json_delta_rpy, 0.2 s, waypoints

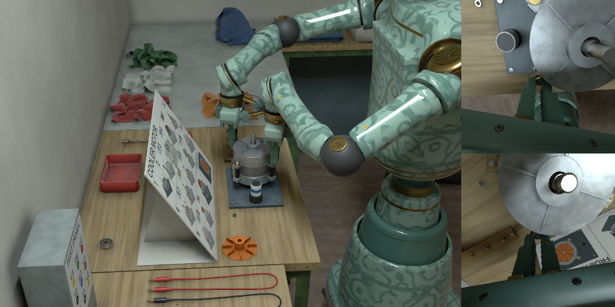R 542 -31 115, -1 1 -100, 28 96 0, 9. L 435 70 116, 0 -1 -100, -29 -96 0, 9. Base. Camera 634 1354 946, -5 -84 -53, -100 7 -1

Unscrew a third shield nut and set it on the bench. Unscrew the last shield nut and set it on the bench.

{"right": {"position": {"x": 0.1, "y": -1.8, "z": -0.2}, "rotation": {"roll": 0.0, "pitch": 0.0, "yaw": -14.2}, "grip": 0.22}, "left": {"position": {"x": 0.7, "y": 1.5, "z": 1.1}, "rotation": {"roll": 0.0, "pitch": -0.5, "yaw": -14.2}, "grip": 0.22}, "base": {"forward": 0.0, "left": 0.2, "turn_left": 0.0}}
